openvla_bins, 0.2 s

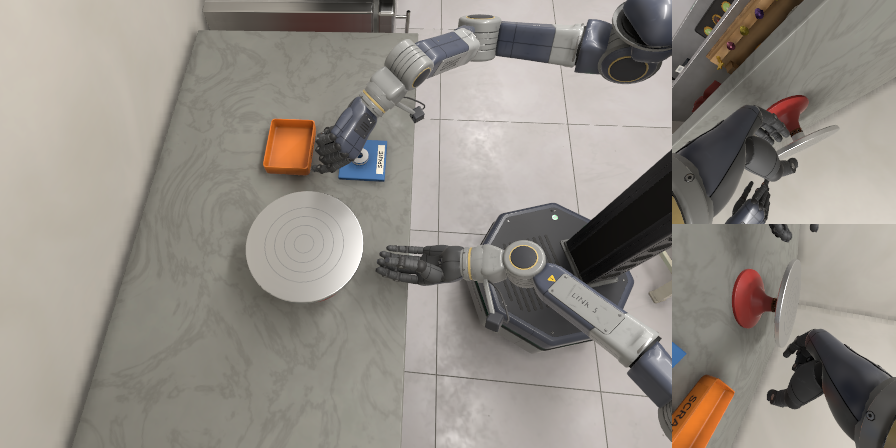R -32 -147 880, -76 15 63, -14 91 -38, 39, tips 15 10 125, 15 84 125, 6 44 74, -10 40 66, -21 39 60. L 97 77 809, -97 -19 -14, 20 -30 -93, 36, tips 15 -21 124, 21 -72 126, 4 -72 125, -12 -73 122, -28 -75 110. Base. Camera 1757, -8 -39 -92

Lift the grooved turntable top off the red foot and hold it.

128 128 128 128 128 128 104 128 128 128 128 128 128 128 128 128 128 128 128 128 128 128 125 127 132 120 129 137 95 128 128 128 128 128 128 128 128 128 128 128 128 128 128 128 128 128 128
